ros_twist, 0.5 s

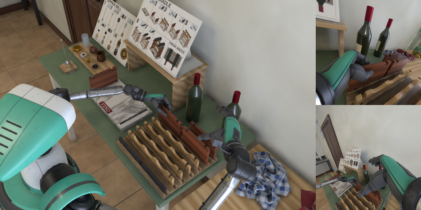R 511 -294 1315, -1 85 -53, 88 26 40, 96, tips 15 -12 123, 21 106 124, 4 106 125, -13 107 122, -28 104 102. L 648 89 950, 2 -82 -58, -97 12 -20, 7, tips 16 -36 124, 21 -60 125, 4 -57 125, -13 -54 122, -28 -55 110. Base. Camera -35 -736 2087, 42 56 -71, 79 -61 0

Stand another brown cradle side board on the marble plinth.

right_twist: {linear: {x: 0.000, y: 0.000, z: 0.000}, angular: {x: 0.00, y: 0.00, z: 0.00}}
right_gripper: {position: 0.096}
right_thumb: {thumb_x: 0.000, thumb_y: 0.000, thumb_z: 0.000}
right_index: {index_x: 0.000, index_y: 0.000, index_z: 0.000}
right_middle: {middle_x: 0.000, middle_y: 0.000, middle_z: 0.000}
right_ring: {ring_x: 0.000, ring_y: 0.000, ring_z: 0.000}
right_little: {little_x: 0.000, little_y: 0.000, little_z: 0.000}
left_twist: {linear: {x: 0.000, y: 0.001, z: 0.020}, angular: {x: 0.00, y: 0.00, z: 0.00}}
left_gripper: {position: 0.000}
left_thumb: {thumb_x: 0.000, thumb_y: 0.000, thumb_z: 0.000}
left_index: {index_x: 0.000, index_y: 0.000, index_z: 0.000}
left_middle: {middle_x: 0.000, middle_y: 0.000, middle_z: 0.000}
left_ring: {ring_x: 0.002, ring_y: 0.004, ring_z: -0.002}
left_little: {little_x: 0.000, little_y: 0.000, little_z: 0.000}
cmd_vel: {linear: {x: 0.000, y: 0.000}, angular: {z: 0.000}}
